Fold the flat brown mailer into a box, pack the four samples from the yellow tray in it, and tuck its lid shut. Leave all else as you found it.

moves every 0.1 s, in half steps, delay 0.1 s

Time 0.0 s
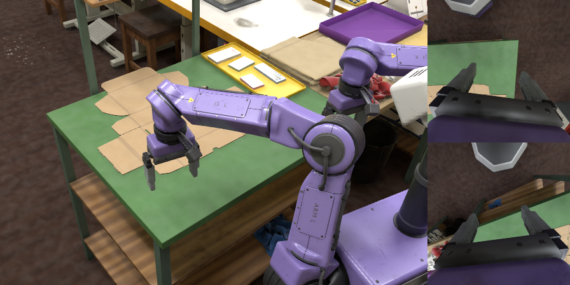C541 R588680470500600500411500455094e671637472 L485689436500600500411500455094e559626397

hold
R500496500 L500496500
R500486500e500486500 L500486500e500486500
R500470500e500470500 L500470500e500470500
R500454500e500456500 L500454500e500456500
R501444498e500450497 L500444500e500450497
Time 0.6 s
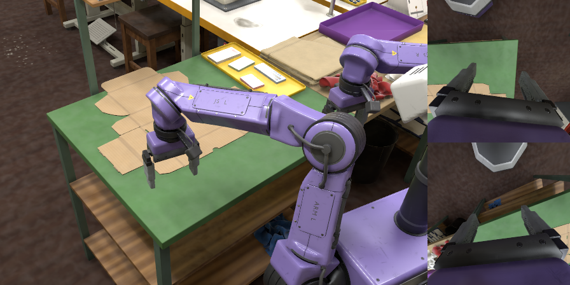C541 R588677470500600500411500455094e671633472 L485686436500600500411500455094e559621397

R500442500e500448497 L500442500e500450497
R500444500e500448497 L500444500e500450497
R500448500e498450499 L501448498e500452500
R500450500e500452500 L500450500e500452500
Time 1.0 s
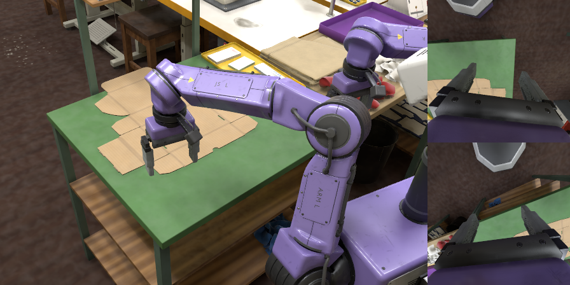C541 R588666470500600500411500455094e671623471 L485675436500600500411500455094e559612397

R500452500e500452500 L500452500e500452500
R500454500e500452500 L500454500e500452500
R500454500e500452500 L500454500e500452500
R500454500e500452500 L500454500e500452500
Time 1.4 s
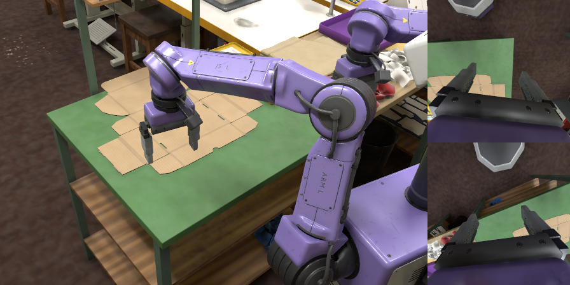C541 R588657470500600500411500455094e671614471 L485666436500600500411500455094e559603397

R500454500e502452501 L500454500e500452500
R500454500e500452503 L500454500e502452501
R501460498e502454504 L500460500e500452503
R500472500e502464504 L500472500e502462504
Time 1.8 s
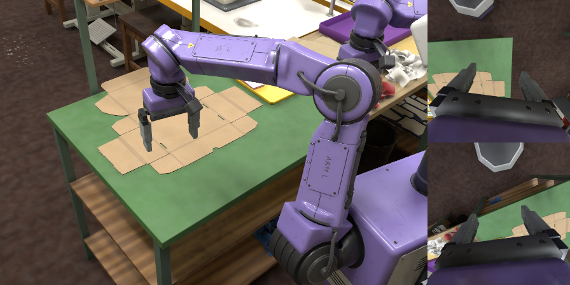C541 R588649470500600500411500455094e671606471 L485658436500600500411500455094e559595397

R500488500
L500498500
hold
hold
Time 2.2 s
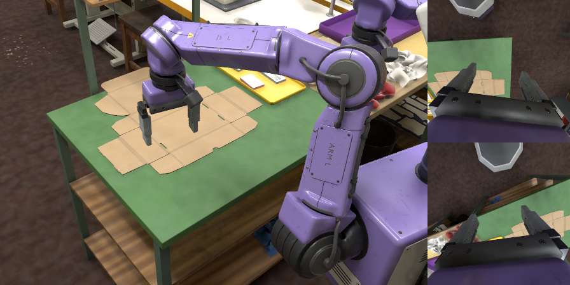C541 R588647470500600500411500455094e671603472 L485656436500600500411500455094e559592398

hold
B500500498
B500500489
B500500475
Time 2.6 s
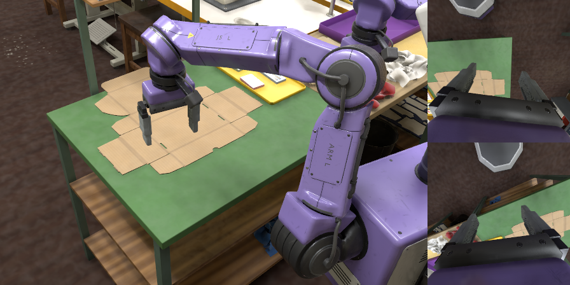C541 R588646470500600500410500456094e671603472 L485656437500600500410500455094e559592398

B500500460
R504500501 L503498502 B500500448
L503498502 B500500437
B500500429
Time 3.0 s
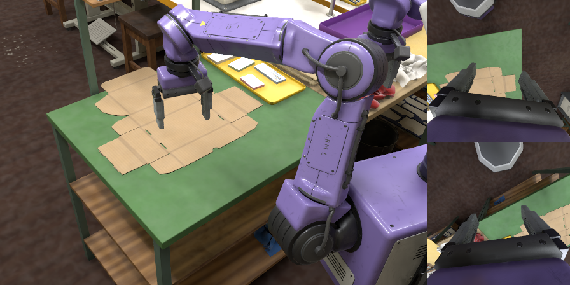C541 R599646472500600500406500467094e680603465 L493656452500600500406500467094e561592403

L502500501 B500500425
B500500424
B500500426
B500500430
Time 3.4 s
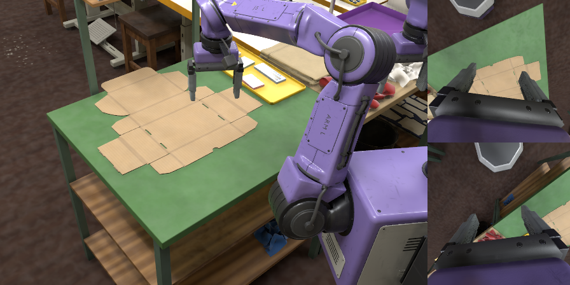C541 R621647473500600500400500491094e699603445 L513656479500600500400500491094e568592416

B500500438
B500500449
B500500462
L497500498 B500500476
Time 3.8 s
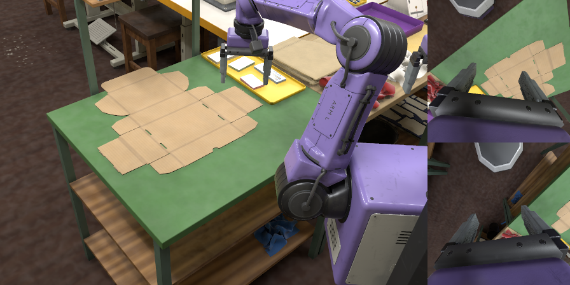C541 R635646470500600500400500506094e708603430 L529656493500600500400500506094e574592422

hold
R497498500 B507500499
B519500501
L499502504 B533500501
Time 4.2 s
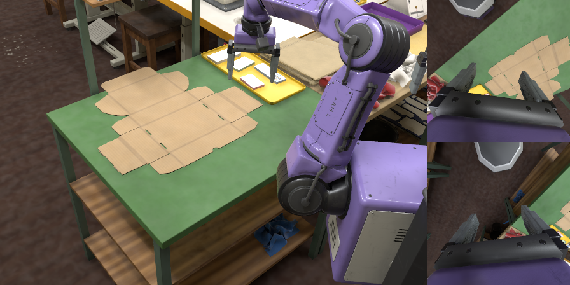C541 R636646471500600501400500508094e708603429 L531655495500600500400500508094e574592424

B544500500
B553500500
B560500500
B565500500
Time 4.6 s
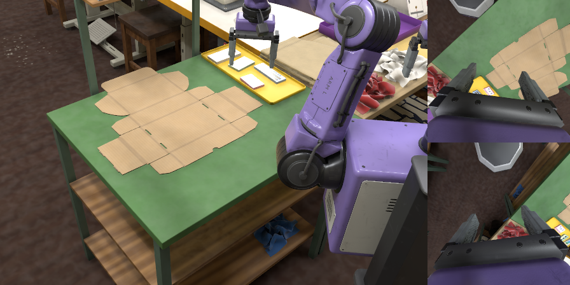C541 R638646494500600500400500508094e710603453 L533656518500600500400500508094e576592447

B567500499
R500502503 L500500503 B566500499
B562500499
B556500500
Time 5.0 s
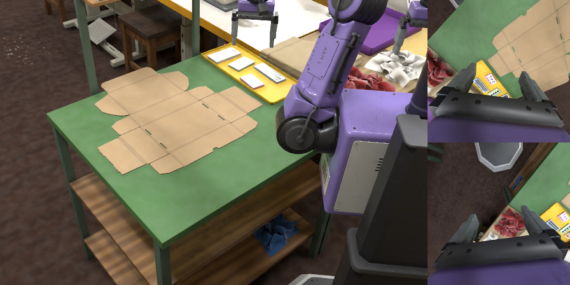C541 R640647519500600500400500508094e712603474 L535656543500600500400500508094e578592468

B547500500
B536500500
B524500500
hold
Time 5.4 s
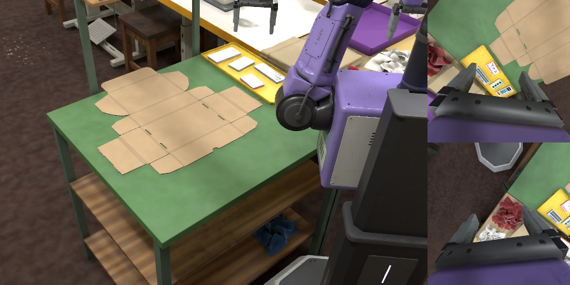C541 R641647537500600500400500508094e713603494 L536656562500600499400500508094e579592488

B502500503
B499500509
B500500518
B500500526
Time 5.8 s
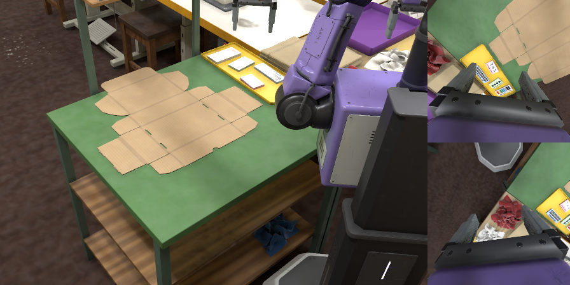C541 R640646538500600500400500506094e713603497 L535655560500600500400500507094e579592491

L498502503 B500500534
R497500500 B500500541
B500500548
L498500496 B500500554
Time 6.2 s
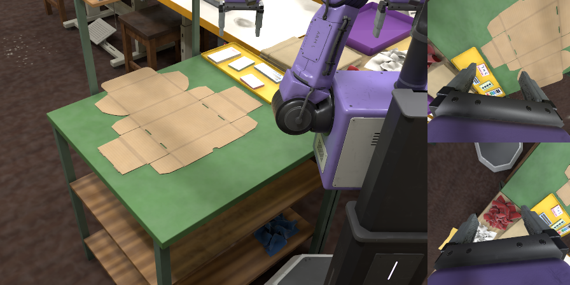C541 R629646540500600500400500494094e706603509 L522656550500600500400500494094e574592485

B500500560
B500500565
B500500570
B500500575
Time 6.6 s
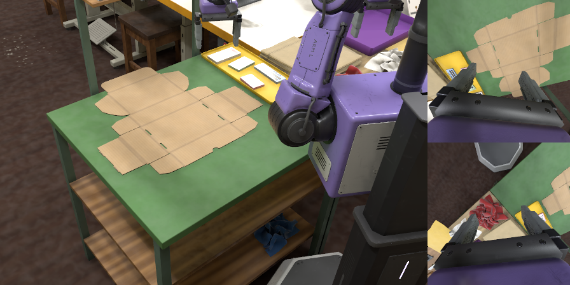C541 R612646541500600500403500476094e694603525 L505656530500600500403500476094e569592476

B500500579
R498500499 L498500499 B500500582
B500500584
B500500586
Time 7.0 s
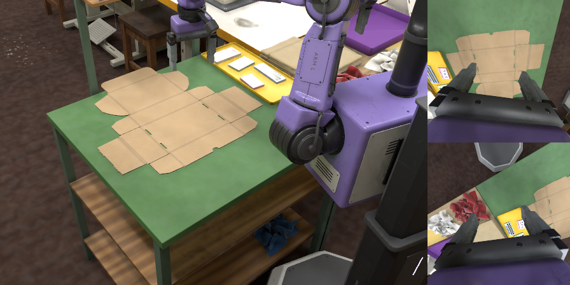C541 R591647537500600500411500454094e675603541 L490656502500600500411500454094e564592464

B500500587
B500500588
B500500587
B500500586
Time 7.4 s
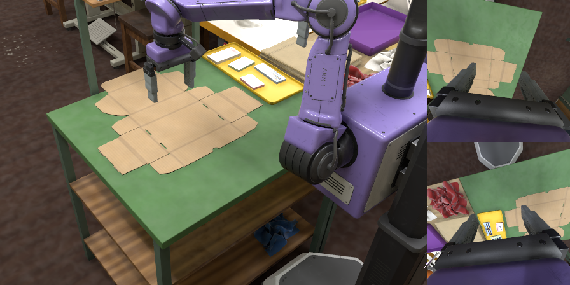C541 R573647529500600500424500435094e657603550 L482656472500600500424500435094e563592454

B500500584
B500500582
B500500578
B500500574
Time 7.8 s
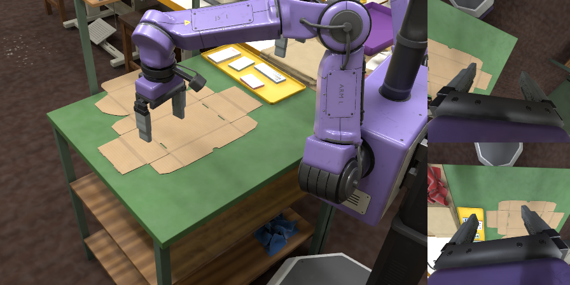C541 R556647516500600500442500419094e631603556 L481656439500600500442500419094e564592441

B500500569
B500500564
B500500559
L500498503 B500500553
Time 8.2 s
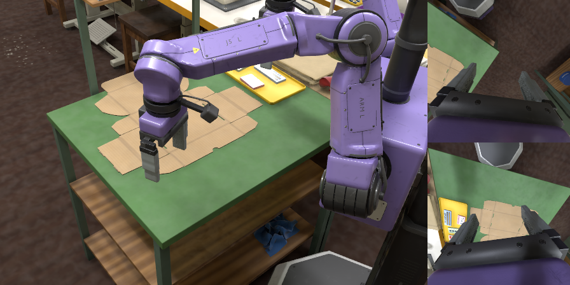C541 R544646503500600500459500409094e610603557 L486656412500600500459500409094e567592430

B500500546
B500500539
R500500503 B500500532
B500500524
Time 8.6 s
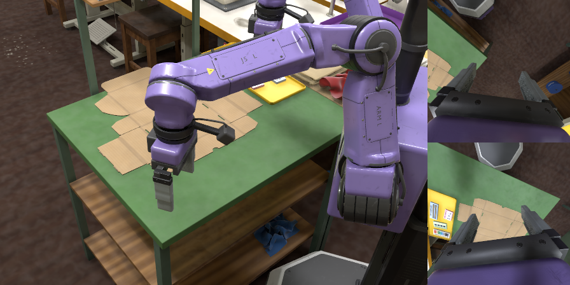C541 R538646493500600500471500404094e595603555 L492656396500600500471500404094e571592423

B500500516
R502498501 L500500503 B500500508
hold
hold
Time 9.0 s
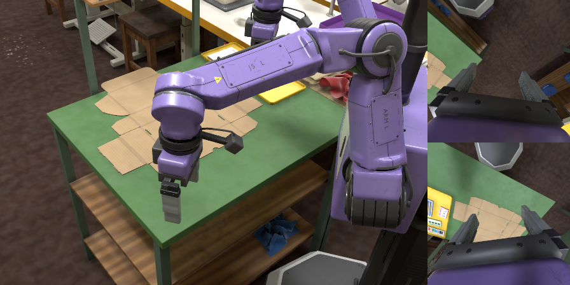C541 R536646490500600500475500403094e590603554 L495656391500600500475500403094e573592421

R502500501
hold
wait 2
R499500502
R492502504500502503500
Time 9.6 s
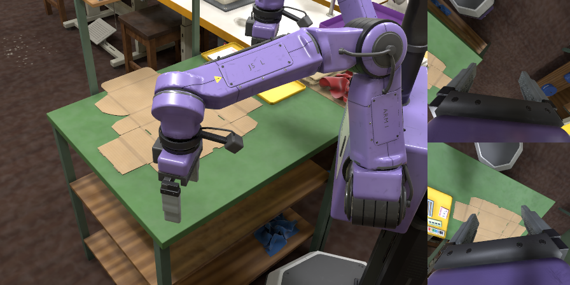C541 R537646490500600500475500403094e590603554 L495656391500600500475500403094e573592421

R481504508501506508500
R464508512502510517500
R448508520501514524500
R435510527502518530500
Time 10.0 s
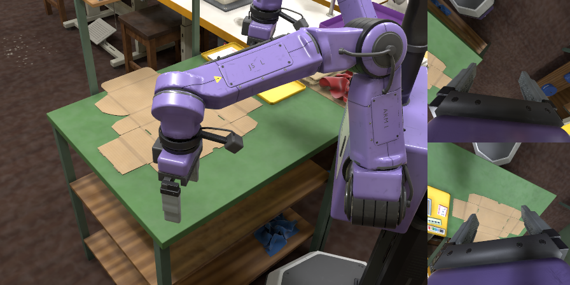C541 R531647492491600501470498405094e590604555 L495656391500600500475500403094e572592421

R421508534501522537500
R410506538501524544500e508506512
R399498542497526552500e512506514
R394492543496526556500e513506516
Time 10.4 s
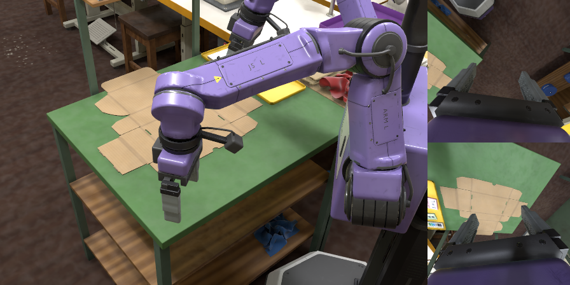C541 R515649499467594504458489410094e591605557 L495656391500600500475500403094e572592421

R388484544492524561500e509510520
R388476541487520564500e511514522
R392468536482514567500e513516526
R401462528478508567500e514516527
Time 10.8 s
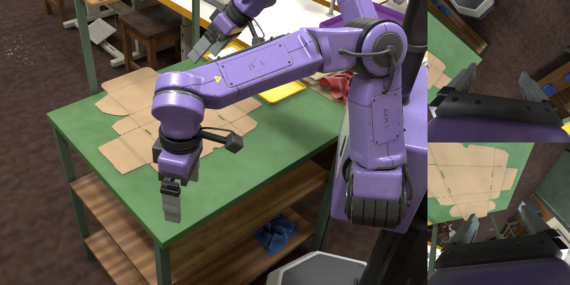C541 R495645506434575505454466418094e593607561 L495656391500600500475500403094e572592421

R412456517473500566500e514518527
R428458504470492563500e514520527
R446462487467480558500e516522528
R467472471464470548500e516522528
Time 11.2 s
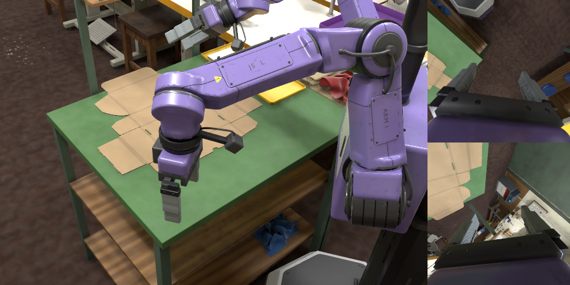C541 R482639508413548494472440425094e594610564 L495656391500600500475500403094e572592421

R491486457463458537500e517524529
R515502446464450525500e517526529
R539522439467442512500e517526529
R559542439472438500500e516528528
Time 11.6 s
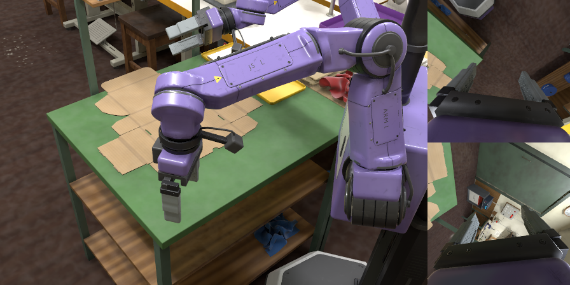C541 R480636500410524463505422438094e597613569 L495656391500600500475500403094e572592421

R574560446478436485500
R580580461488438473500e509526520
R575590486496446463500e503524518
R562604516508456455500e497524516
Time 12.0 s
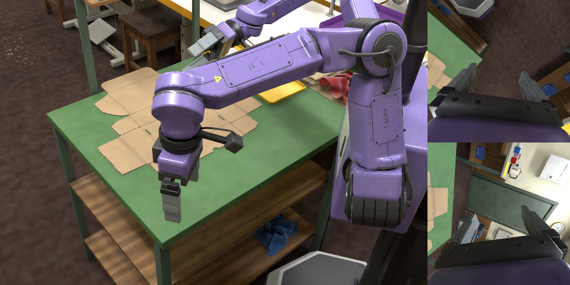C541 R495650491437527427517413454094e600620574 L495656391500600500475500403094e572592421

R545610546519470451500e493520512
R526614577531484448500e489518507
R510614603538498449500e488516506
R498610627546510449500e485514503
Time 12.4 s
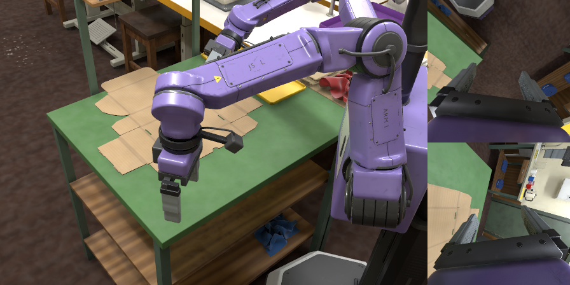C541 R501670503459554426498419442094e599623576 L495656391500600500475500403094e572592421

R492604645549522452500e483512502
R489594658553530456500e483510502
R488582665552536460500e484510500
R490568666553542466500e484510500
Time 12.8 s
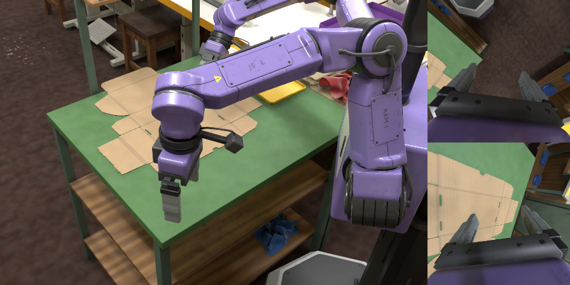C541 R500686526468580449471441425094e597626577 L495656391500600500475500403094e572592421

R494554661549544470500e487508500
R498540652547544476500e488506498
R503528641543540481500e490506500
R505520625540536486500e493506499
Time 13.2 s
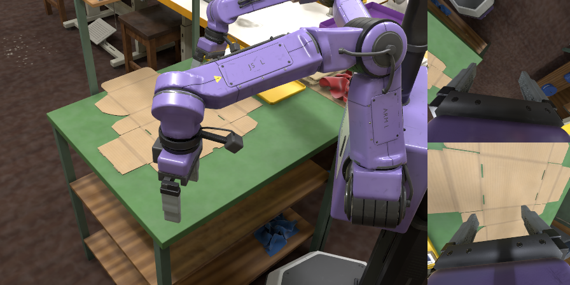C541 R499696555475595483442471424094e594628577 L495656391500600500475500403094e572592421

R507512606534532489500e493504499
R507506587529526493500e496504499
R504500565522520495500e496502499
R503500544515514497500e497502500
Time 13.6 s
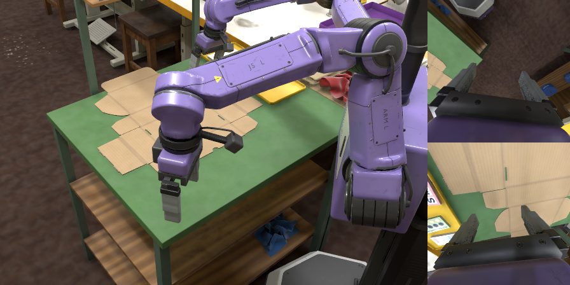C541 R500698575481598508426491433094e593629577 L495656391500600500475500403094e573592421

hold
R501500508
hold
hold
hold
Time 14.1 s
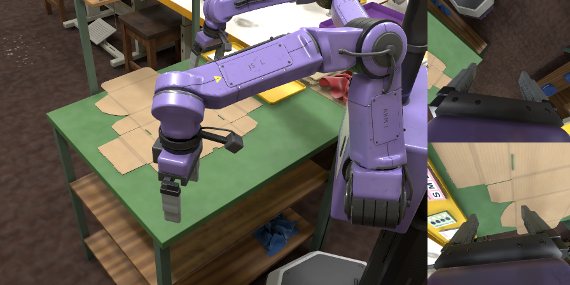C541 R500698578482598512424494435094e593629577 L495656391500600500475500403094e572592421

L497502500
L490506502494506501500
L474514507487514500500e485504503
L452524515476524501500e472508506
L428536527468536502500e459512506
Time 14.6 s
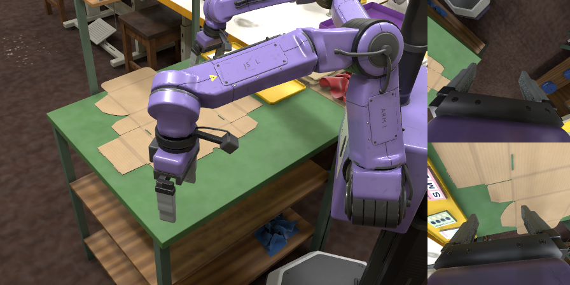C541 R500698578482598512424494435094e593629577 L492657392500600495470495405094e571592422

L405548542462548506500e447520512
L383558566460562509500e439526512
L366568597460574514500e433534516
L358578642467586519500e428542519
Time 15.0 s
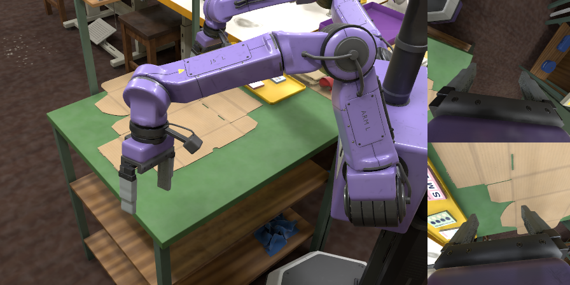C541 R500698578482598512424494435094e593629577 L471668403489595470438470428094e559597423

L366592700477588522500e424552524
L399604755494578523500e425560527
L448610792513556518500e431568532
L501602803531532512500e440572534
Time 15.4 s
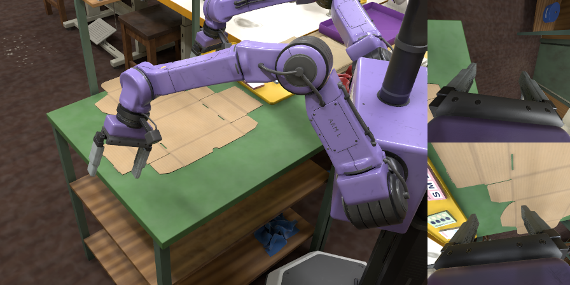C541 R500698578482598512424494435094e593629577 L452683437466590472417457464094e548605427

L541586794545516508500e447572534
L562564775553504501500e456572529
L570540746559494496500e462570526
L566518712559486491500e467568519
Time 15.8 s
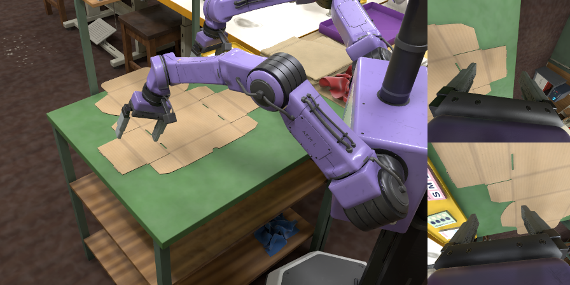C541 R500698578482598512424494435094e593629577 L458698489461592499415464461094e537619433

L559502676557482487500e472560516
L547492640551480484500e477554512
L533486606544480487500e483544509
L521486576536482488500e487534507
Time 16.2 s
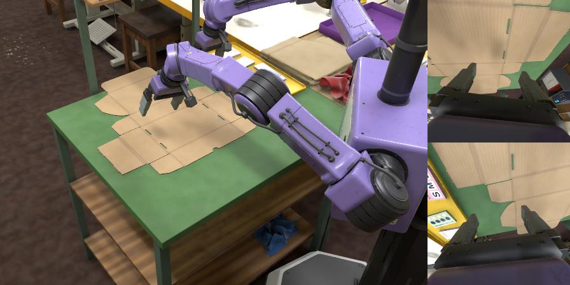C541 R500698578482598512424494435094e593629577 L469699522468591527420489441094e532633438

L513488551526486490500e492524504
L507492529515492494500e494514501
L504498511507496498500
L500498503
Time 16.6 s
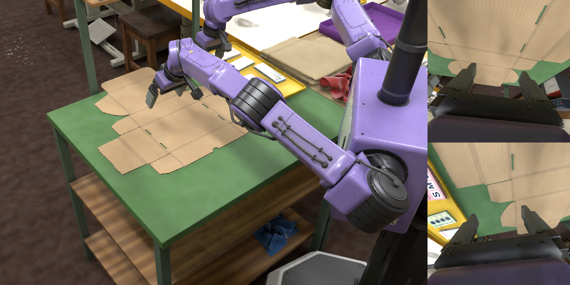C541 R500698578482598512424494435094e593629577 L471697529470588535424499436094e531636438

hold
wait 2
R500528497500500500466 L501526498
R500556497 L501554498
R500578497 L501574498
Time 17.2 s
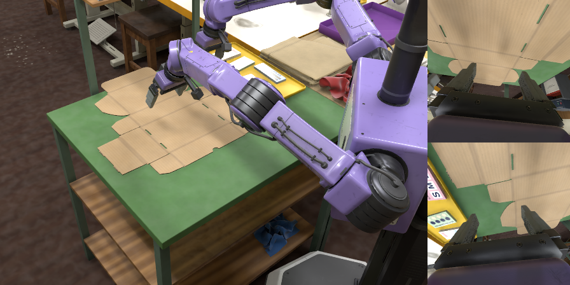C541 R500699578482598512424494435083e592629577 L471698529469588536424500435094e530636438

R498580496500502500500 L498576499
R498574496e486524504 L501574498
R499566494 L502570497
R498550496 L502556497
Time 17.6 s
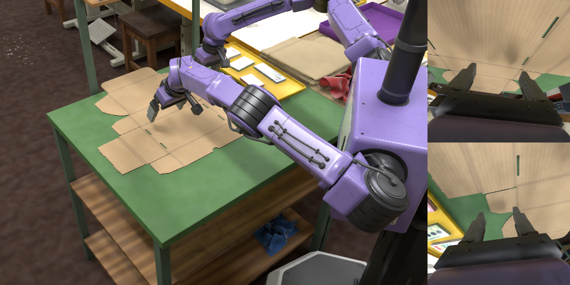C541 R500713577482598512424494436060e589633578 L471712529470588536424500435094e529641439

R494536495 L500538500501500498500
R489518491 L500526500
R487508487 L500520500
L501520498
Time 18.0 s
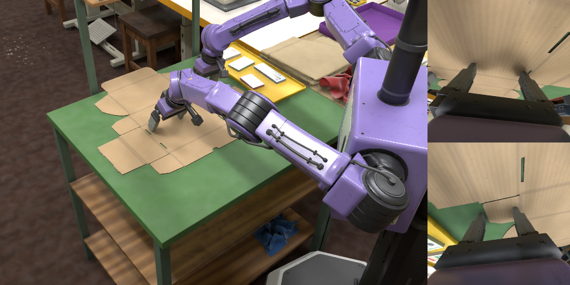C541 R499720576482598512423494436060e585635577 L471719529469588536424500435094e529646440

R493500497
R493490497
R491476495
R489466494
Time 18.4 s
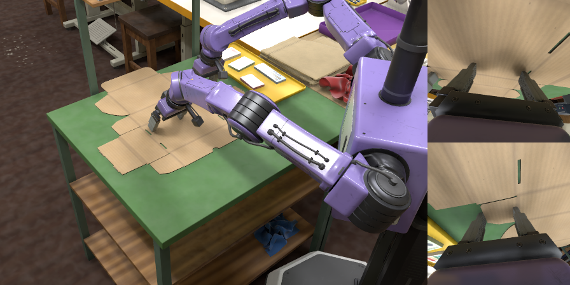C541 R498720575482598513424495436061e585634576 L471719529469588537424500435094e529645440

R488464490 L501520498
R484466488
R481466485e498494496
R478468483e495494493
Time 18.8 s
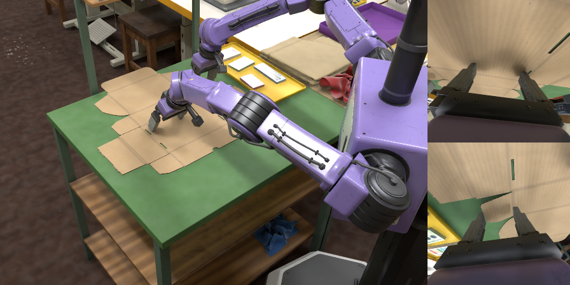C541 R497713574483598513424495436061e585632575 L471719529469588537424500435094e529645440

R478472483
R482484488
R489494494496500505500
R505498507487500513500
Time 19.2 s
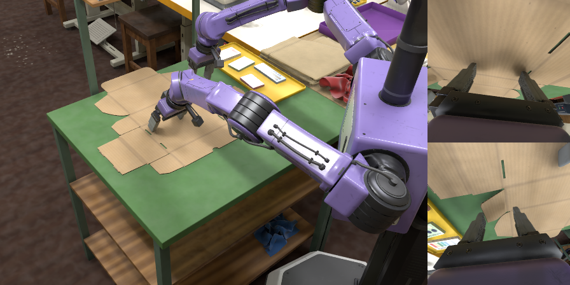C541 R495708572483598513424495436061e584631574 L471719529469588537424500435094e529645440

R516498518478500524500
R527510527471500533500
R527524527468500536500 L501520498
R522538520468500536500
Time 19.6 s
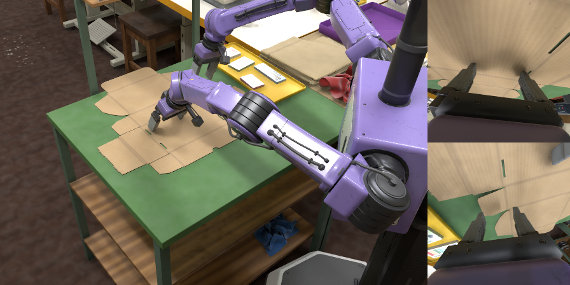C541 R498709575468595500426475437060e599638583 L471719529469588537424500435094e529645440

R511538512471500533500
R497526500480500522500
R482510491
R470486486504500495500
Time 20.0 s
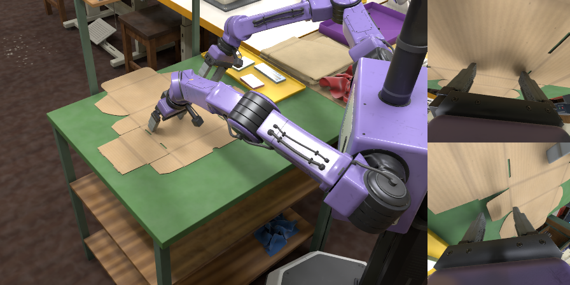C541 R500714577451586485433452443060e608646587 L471719529469588537424500435094e529645440

R466472485514500483500
R466468488523500475500e426448471
R464478487527500470500e413448461
R466488488528500468500
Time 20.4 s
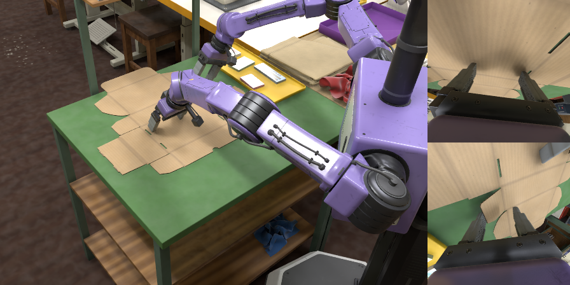C541 R496710575458590491429462440060e600640584 L471719529469588537424500435094e529645440

R469496488526502467500
R470498489527502466500
R472500490527500470500
R481500492519500479500
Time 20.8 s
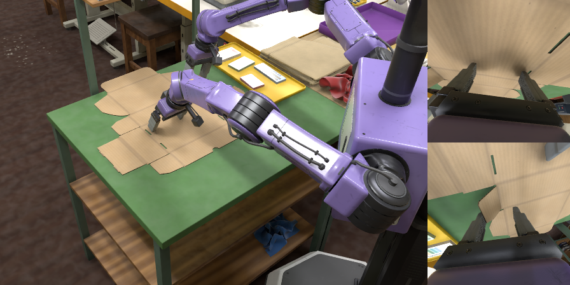C541 R490708572480597510424491436060e579631572 L471719529469588537424500435094e529645440

R490502497
R496504502502500497500
hold
hold
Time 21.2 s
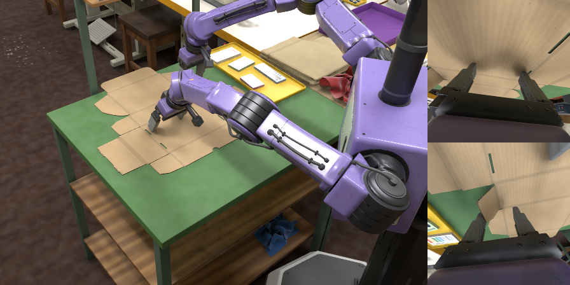C541 R489708571486598516423500436060e576630569 L471719529469588537424500435094e529645440

R497502500
hold
R497502500500500500460
R497502500500500500460
